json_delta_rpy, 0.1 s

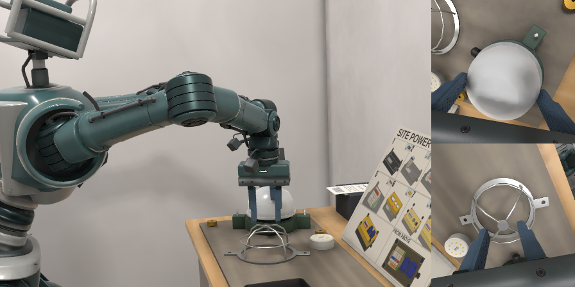R 476 -234 99, 0 1 -100, -90 44 0, 42. L 555 -53 96, -2 -21 -98, 13 97 -21, 104. Base. Camera -58 -1662 545, 28 94 -18, 95 -29 -5

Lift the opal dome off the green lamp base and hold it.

{"right": {"position": {"x": 7.6, "y": 17.4, "z": 0.5}, "grip": 0.62}, "left": {"position": {"x": -0.5, "y": 3.4, "z": 12.0}, "grip": 0.85}}
